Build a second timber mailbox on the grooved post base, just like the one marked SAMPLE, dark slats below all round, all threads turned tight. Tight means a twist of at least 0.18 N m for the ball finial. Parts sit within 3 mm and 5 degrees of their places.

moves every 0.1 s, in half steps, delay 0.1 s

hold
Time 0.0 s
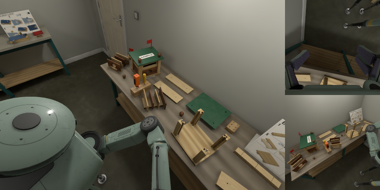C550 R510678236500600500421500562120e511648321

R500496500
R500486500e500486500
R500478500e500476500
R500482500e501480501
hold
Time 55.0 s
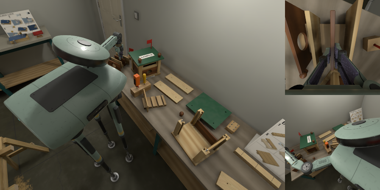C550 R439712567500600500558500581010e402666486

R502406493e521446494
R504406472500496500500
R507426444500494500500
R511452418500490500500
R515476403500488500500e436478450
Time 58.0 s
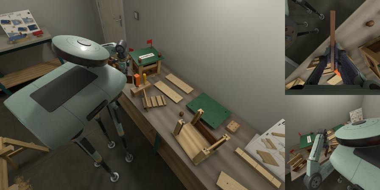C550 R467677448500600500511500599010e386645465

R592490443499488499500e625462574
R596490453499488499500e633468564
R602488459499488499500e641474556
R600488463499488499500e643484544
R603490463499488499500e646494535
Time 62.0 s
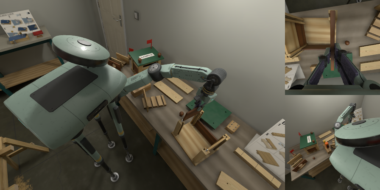C550 R585668365495600497452500588010e523643418

R503504500501500499500
R499504499502500496500
R496504498502500493500
R496502498503500492500
R496502498503500494500
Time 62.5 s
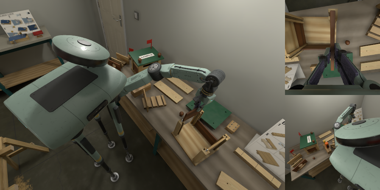C550 R584670365499600499452500588010e522643420

hold
hold
hold
hold
R499520499
R499546499
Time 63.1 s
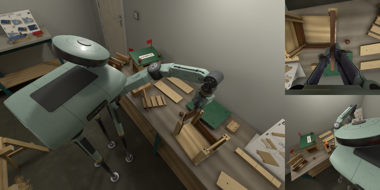C550 R584671364500600500452500588010e522643422

R501568501e506524530
R501578501e508526531
R500584500e509532530
R500586500
R500584500
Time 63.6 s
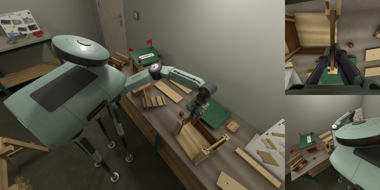C550 R584693364500600500452500588010e525652430

R500584500
R500576500e505530517
R500562500
R500542500
R500526500
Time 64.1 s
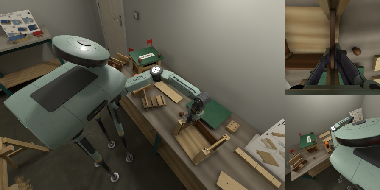C550 R584712364500600500452500588010e527660434

R500512500
hold
hold
R500500500500500500522
hold
hold
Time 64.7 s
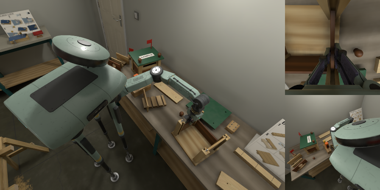C550 R584713364500600500452500588013e527661434

hold
hold
hold
R500486500
R500462500
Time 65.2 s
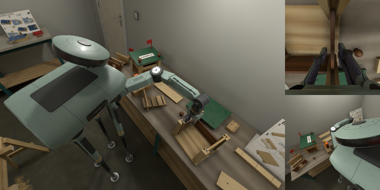C550 R584713364500600500452500588032e527661434

R484446515500502500500
R461446543500508500500e472466549
R443456568500512500500e458468578
R434468576500512500500e452480586
R430474577501514501500e447486586
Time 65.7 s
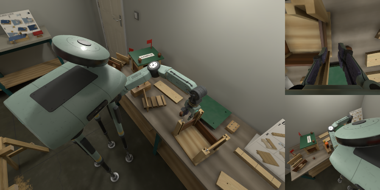C550 R575700375501600499458501591032e518653448

R429474579501514501500e443488582
R430474577500514503500e440492576
R430474580500514503500e436496575
R430474580500514503500e433500572
R427474580500514503500e429502567
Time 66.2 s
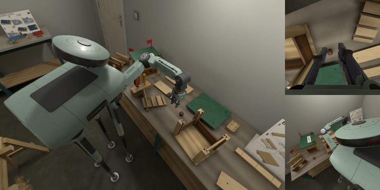C550 R555693396501600499470501595032e501651470

R430474577501514501500
R427472580501514501500
R427474580501514504500
R428474582501514504500e410498547
R430474580501514501500e396486541
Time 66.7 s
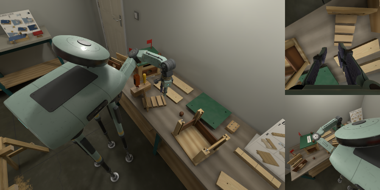C550 R536686418501600500483501599032e478653486

R430474577501514501500e392484531
R429474579500516503500e389490525
R428472582500514503500e388492518
R429472579500514503500e389494511
R430474577500514503500e387490500
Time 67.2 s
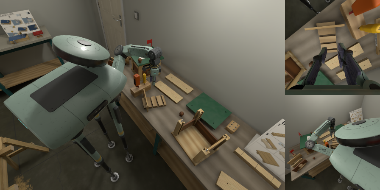C550 R517678440501600500496500600032e448651492

R430478580501514501500e384490491
R428480582501514501500e379486480
R429488579501514501500e389494476
R427494580501514501500e393498469
R428498582501514501500e398498462
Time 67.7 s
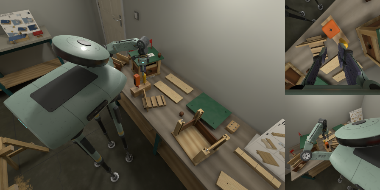C550 R497673461500600500509500600032e416650487

R428500582500514500500e408500458
R430508580500514500500e416496452
R431516579501514501500e423500454
R431524576501514501500e435504457
R431532576501514501500e440506457
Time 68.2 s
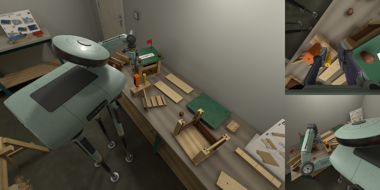C550 R478676483500600500523500597032e393651475

R433536577501514501500e449512463
R433536577501514501500e457512466
R433536577501514501500e463512469
R433534575503512500500e469520479
R433536577503512500500e474510478
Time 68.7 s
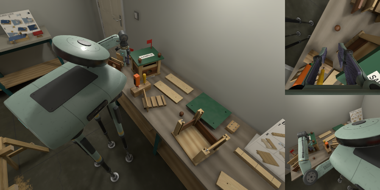C550 R459685505500600499536501593032e382655466

R433536577500514500500e481508482
R434536576501514501500e486524497
R433538577503514500500e489518497
R434536576503514500500e495500494
R433534577503512500500e500506503
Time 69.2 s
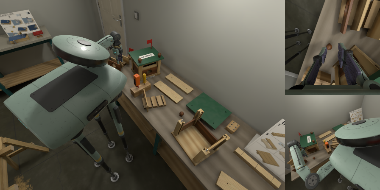C550 R440696526500600499547500588032e378658464

R436536577501512501500e504524516
R436538577501514501500e508530523
R446534565503512500500e507524519
R462528547503508500500e505516511
R479520528
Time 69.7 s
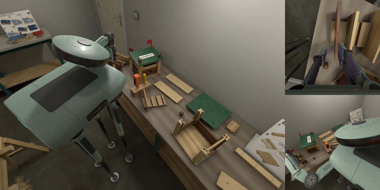C550 R423705545501600499557500582032e379664468

R494508511501502501500
hold
R503500500
hold
hold
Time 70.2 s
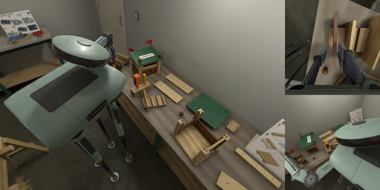C550 R421707547500600500558500581032e380665469

hold
hold
R501500501
hold
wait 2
R506518503
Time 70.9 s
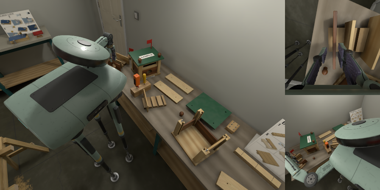C550 R421707547500600500558500581032e380665469

R510536507
R508544506500502500500
R501538501
R499522499
hold
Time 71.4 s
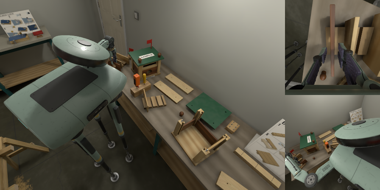C550 R422716548500600500559500581032e379670470

hold
R500498500500500500477
hold
hold
hold
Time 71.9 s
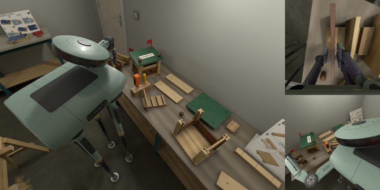C550 R422716548500600500559500581016e379670470

hold
R500500500500500500497
hold
hold
R500496500
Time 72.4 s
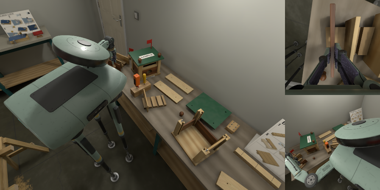C550 R422716548500600500559500581010e379670470

R500474500e504480499
R503450497e507470499
R520432475e503464492
R537428451500502500500e498462483
R551434435500504500500e495466480
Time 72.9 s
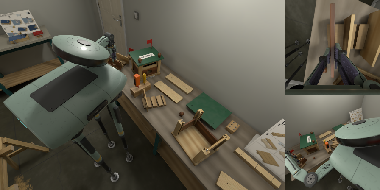C550 R427702543500600500559500580010e380662468

R557444429500504500500e496468482
R563448430500504500500e502464484
R567446428499506499500e507466490
R571446433497506500500e516466499
R574446436497504500500e523464503
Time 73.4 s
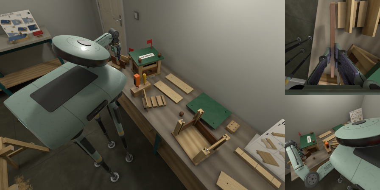C550 R444687524500600501563499578010e381653464

R579448439499504499500e528476515
R578448443499504499500e533482524
R577448444499504499500e539482527
R578448443497506500500e546484531
R578448440
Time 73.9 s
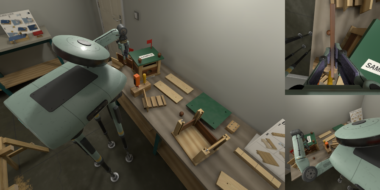C550 R465673508500600500566500575010e391646470

R575452440500504500500e550476524
R574460433500506500500e549474520
R574472427499506499500e546470511
R573486420499504499500e544468505
R570496417500504500500
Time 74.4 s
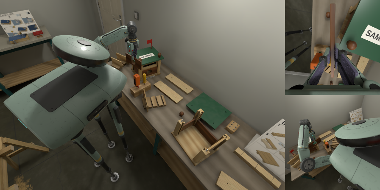C550 R485664488500600501569500572010e404638474

R569500416499506499500e553492524
R566500416499506499500e560498529
R566500413499506499500e571502532
R562500417e574504529
R535502450499502499500e549506520
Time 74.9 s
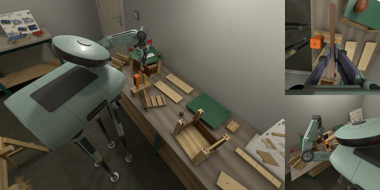C550 R503663465500600501573500569010e421636481

R512502483
hold
hold
R526498464500502500500e538498508
R552498424500506500500e579496513
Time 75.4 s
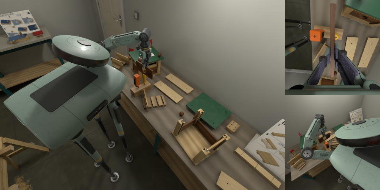C550 R507663460500600500573500568010e426637483

R559500405500506500500e600500515
R555500404500504500500e604506511
R552500404499506499500e609504502
R555500404499506499500e612504493
R558500407499504499500e607496482
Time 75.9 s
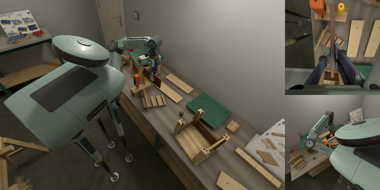C550 R522663434500600500577500564010e455637484

R559502408499504501500e611500472
R562500408500506500500e609500463
R563500410499506499500e610508456
R563500413499506499500e598504449
R566502413499506499500e588496439
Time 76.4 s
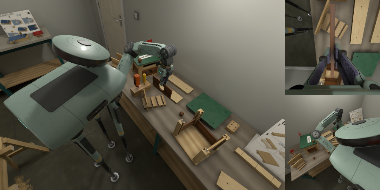C550 R539664409499600500580500560010e485637472

R566500413499504499500e592508435
R565500414499504499500e585512430
R566502413499506499500e573502423
R566502413500506497500e562496417
R565500411500506497500e556496411
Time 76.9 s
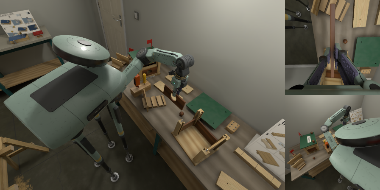C550 R557664385499600500583501556010e507637451

R565500411e552500407
R560500410499504499500e544502404
R556502405499506499500e540504396
R552500404499506496500e533508392
R547500404499506496500e526508388
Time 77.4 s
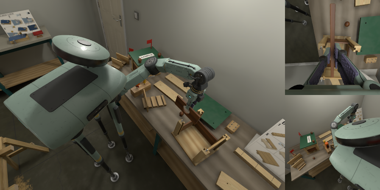C550 R572664359499600500586501552010e519638422

R542500402500506497500e516512377
R540500399e505514366
R520502402499504499500e495512375
R497502412499504499500
R480506439
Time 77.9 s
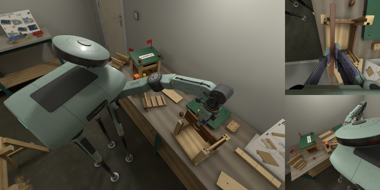C550 R578664332499600500588501548010e520642388

R474512470
R482508492
R494502500
hold
hold
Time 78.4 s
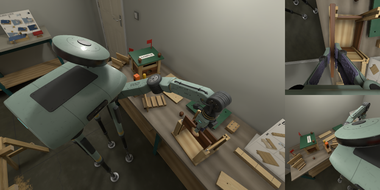C550 R574666328500600500588500548010e520642390

R503502503501500501500
R503504503503500503500
R503506500504502504500
R501508499
R500510497504500502500
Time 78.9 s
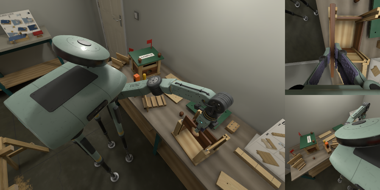C550 R575667328497600502588501547010e520643387

R501508499
R502506496
R502504496
R500504500496500498500
R498504504494500497500
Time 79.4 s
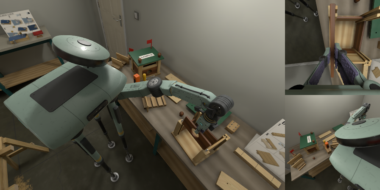C550 R575669328497600502588501548010e521644387

R498504504494500497500
R497502503496500498500
R499502501497500500500
hold
hold
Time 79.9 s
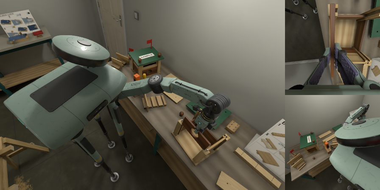C550 R575670328499600499588501548010e522644392

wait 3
R499498501
hold
hold
R499500499
hold
R500504500
R500522500
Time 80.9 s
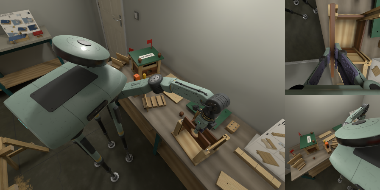C550 R575670328499600499588501547010e522644393

R500544500e511512526
R500566500e515522536
R500580500e517528536
R500584500
R500584500
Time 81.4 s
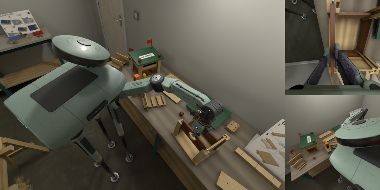C550 R575686328499600499588501548010e526650401

R500586500
R500582500e512532524
R500574500
R500560500
R500544500
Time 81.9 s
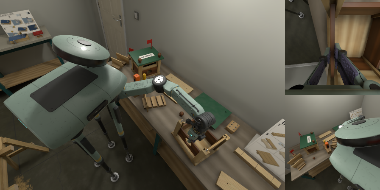C550 R575708328499600499588501548010e530660406

R500526500
R500512500
hold
hold
R500502500499500499522
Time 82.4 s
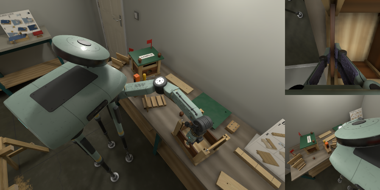C550 R575713328499600499588501548010e531662407

hold
R500502500500500500500
hold
hold
hold
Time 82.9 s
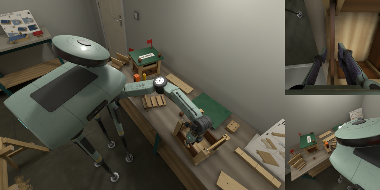C550 R575714328499600499588501547032e531662407

R500486500
R500460500
R499432501e489464488
R499410501e483454485
R498398504e482454481
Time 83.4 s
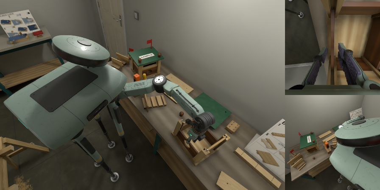C550 R575700328499600499588501548032e529655405

R496396507e481454480
R485400522e480454499
R470416544500498500500e481458535
R460446568500496500500e484466573
R451472585501494501500e482474600
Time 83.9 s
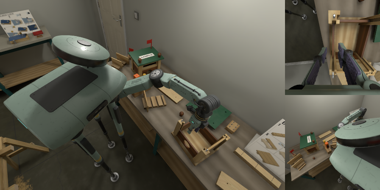C550 R569676338500600498587501549032e523644411

R445492593501494501500e477482610
R444498595501494501500e472490610
R444500592e467494602
R444500592500496503500e462496599
R444500592501494501500e456500596
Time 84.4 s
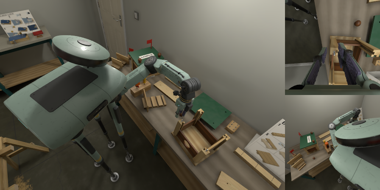C550 R554674363500600498585500553032e515640441

R442500593501494501500e452504592
R442500593500494503500e447508589
R444500592501494504500e444512583
R444500595e438514580
R445500593501496501500
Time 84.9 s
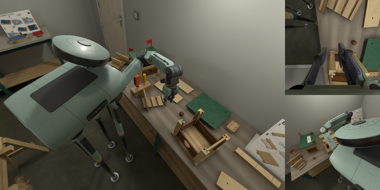C550 R538674388500600499582500557032e499642465

R444500592501494501500
R441500595501494501500
R442500596500494503500e423530567
R442500593500494503500e416526560
R442500593e395510552
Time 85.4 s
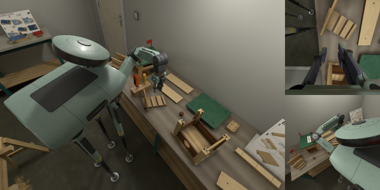C550 R523673413501600498579500561032e479650484

R442500593501496501500e376498543
R456500572501496501500e396490524
R478502535e446494510
R496502507
hold
